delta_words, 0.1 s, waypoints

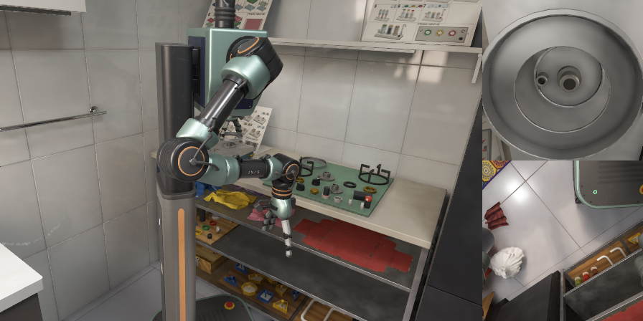R 141 578 897, 1 100 0, -34 0 94, 126, tips 0 -75 146, 12 74 147, -12 74 147. L -34 530 1862, 1 100 0, -61 0 -79, 126, tips 0 78 144, 12 -77 145, -12 -77 145. Base. Camera 1446, 2 34 94, 100 -5 0

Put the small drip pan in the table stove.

R right 1 away 1 tipaway 0i500500500m500500500 L right 2 away 1 tipaway 0 close 2t500487505i500510503m500511504 B500500502
